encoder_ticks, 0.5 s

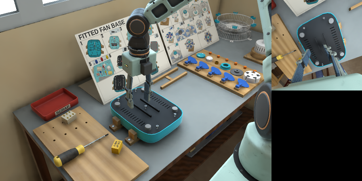R joints 51 47 58 112 -52 51 46, 482 -58 899, 1 1 -100, -21 -98 -1, 57. Torso joints 372. Base. Camera -25 461 1469, 57 -57 -59, -71 -70 -1
2632,2584,2705,3320,1458,2633,2574,57,372,0,0,2048

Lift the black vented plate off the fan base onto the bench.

2684,2597,2723,3317,1436,2650,2442,57,371,0,0,2048
